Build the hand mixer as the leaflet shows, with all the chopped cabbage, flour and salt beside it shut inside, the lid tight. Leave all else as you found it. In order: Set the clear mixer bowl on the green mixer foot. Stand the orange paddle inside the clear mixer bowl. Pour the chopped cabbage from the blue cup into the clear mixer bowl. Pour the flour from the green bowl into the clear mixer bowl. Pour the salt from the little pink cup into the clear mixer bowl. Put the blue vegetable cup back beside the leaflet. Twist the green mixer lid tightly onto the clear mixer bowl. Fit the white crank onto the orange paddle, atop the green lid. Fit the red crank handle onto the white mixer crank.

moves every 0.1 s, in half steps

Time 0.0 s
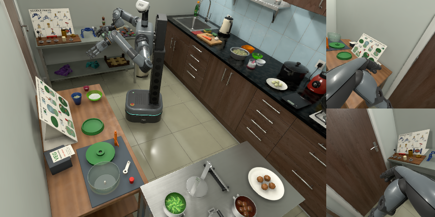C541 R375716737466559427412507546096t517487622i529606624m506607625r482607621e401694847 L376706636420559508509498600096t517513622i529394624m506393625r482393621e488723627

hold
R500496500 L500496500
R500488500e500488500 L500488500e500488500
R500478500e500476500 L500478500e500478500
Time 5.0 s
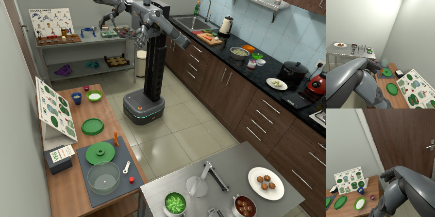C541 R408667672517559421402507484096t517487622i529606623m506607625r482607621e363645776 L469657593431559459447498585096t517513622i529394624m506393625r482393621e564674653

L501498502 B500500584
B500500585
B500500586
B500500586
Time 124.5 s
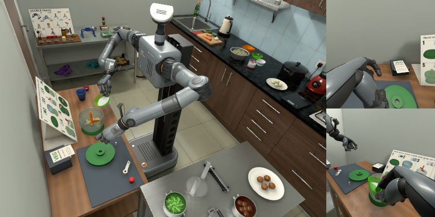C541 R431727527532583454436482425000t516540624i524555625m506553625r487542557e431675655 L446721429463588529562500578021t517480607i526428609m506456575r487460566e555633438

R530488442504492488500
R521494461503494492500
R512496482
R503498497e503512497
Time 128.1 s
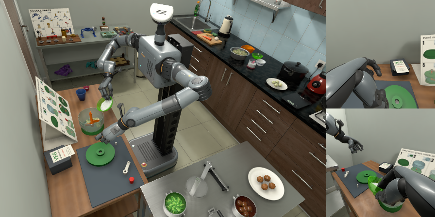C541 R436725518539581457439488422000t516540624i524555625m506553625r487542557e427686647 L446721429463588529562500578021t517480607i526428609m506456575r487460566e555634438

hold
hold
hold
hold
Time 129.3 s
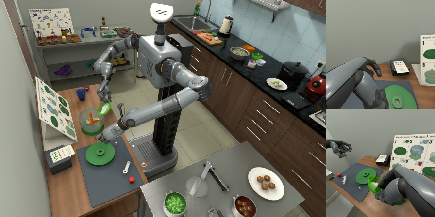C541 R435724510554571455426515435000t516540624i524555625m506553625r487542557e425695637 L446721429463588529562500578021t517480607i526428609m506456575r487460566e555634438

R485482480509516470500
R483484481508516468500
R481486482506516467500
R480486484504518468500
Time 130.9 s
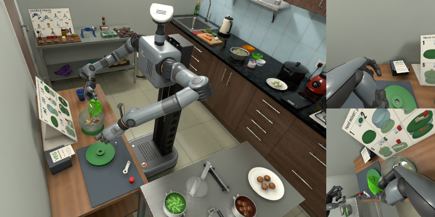C541 R415717500566506425456584468000t516540624i524555625m506553625r487542557e429708625 L446721429463588529562500578021t517480607i526428609m506456575r487460566e555634438

R478512505491516469500
R479512507491518469500
R480514509489518470500
R482516510489516470500
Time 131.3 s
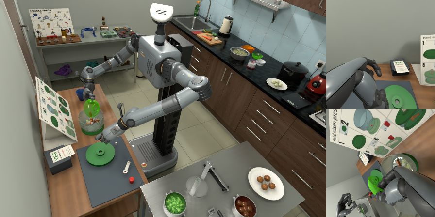C541 R410719501555486418473590466000t516540624i524555625m506553625r487542557e435713626 L446721429463588529562500578021t517480607i526428609m506456575r487460566e555634438

R483518511488516470500
R485518511488518470500
R487522510488518470500
R489522511486516471500
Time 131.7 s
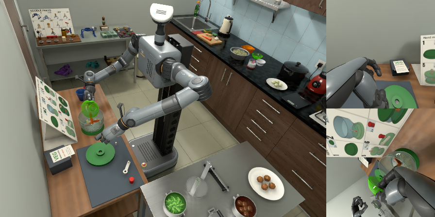C541 R406722503539467414489591460000t516540624i524555625m506553625r487542557e444718626 L446721429463588529562500578021t517480607i526428609m506456575r487460566e555634438

R490524513484516472500
R494522511485516476500
R495516509490512480500
R496510506492508486500
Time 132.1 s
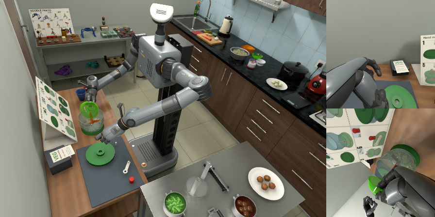C541 R403726506522452415501587451000t516540624i524555625m506553625r487542557e454723624 L446721429463588529562500578021t517480607i526428609m506456575r487460566e555634438

R497506503
hold
R500500500499500498500
hold
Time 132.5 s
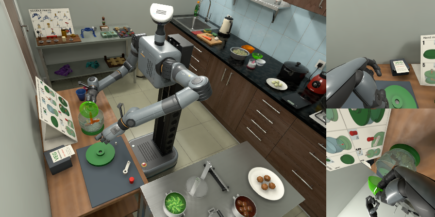C541 R402727506519450416503586449000t516540624i524555625m506553625r487542557e456724623 L446721429463588529562500578021t517480607i526428609m506456575r487460566e555634438

R502500499500500500500
hold
hold
hold
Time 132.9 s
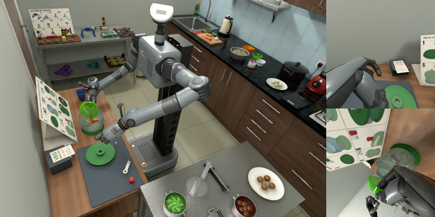C541 R403727506519450416503586449000t516540624i524555625m506553625r487542557e456724623 L446721429463588529562500578021t517480607i526428609m506456575r487460566e555634438

hold
hold
hold
hold
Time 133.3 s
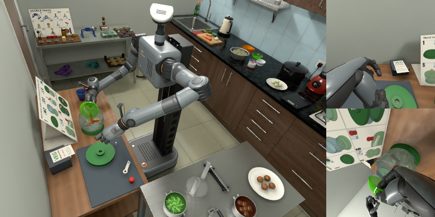C541 R403727506519450416503586449000t516540624i524555625m506553625r487542557e456724623 L446721429463588529562500578021t517480607i526428609m506456575r487460566e555634438

hold
hold
hold
hold
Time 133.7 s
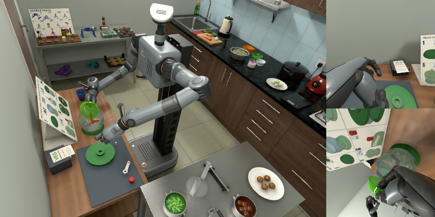C541 R403727506519450416503586449000t516540624i524555625m506553625r487542557e456724623 L446721429463588529562500578021t517480607i526428609m506456575r487460566e555634438

hold
hold
hold
hold
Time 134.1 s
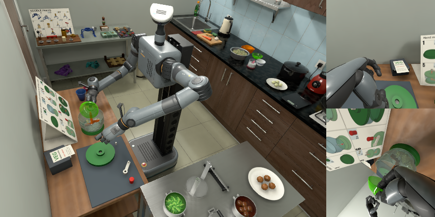C541 R403727506519450416503586449000t516540624i524555625m506553625r487542557e456724623 L446721429463588529562500578021t517480607i526428609m506456575r487460566e555634438

hold
hold
hold
hold
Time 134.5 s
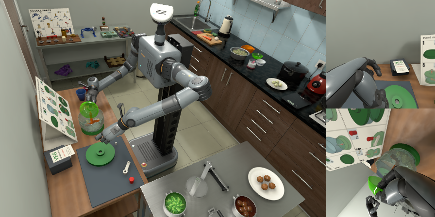C541 R403727506519450416503586449000t516540624i524555625m506553625r487542557e456724623 L446721429463588529562500578021t517480607i526428609m506456575r487460566e555634438

hold
hold
hold
hold
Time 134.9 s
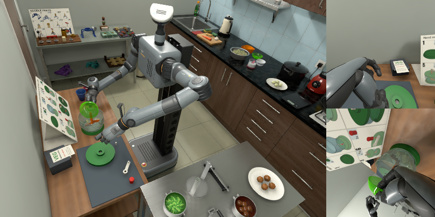C541 R403727506519450416503586449000t516540624i524555625m506553625r487542557e456724623 L446721429463588529562500578021t517480607i526428609m506456575r487460566e555634438

hold
hold
hold
hold
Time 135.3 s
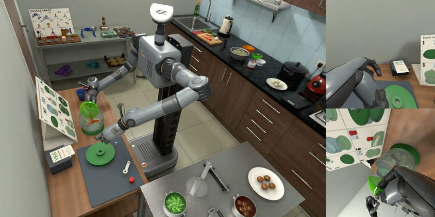C541 R403727506519450416503586449000t516540624i524555625m506553625r487542557e456724623 L446721429463588529562500578021t517480607i526428609m506456575r487460566e555634438

hold
hold
hold
hold
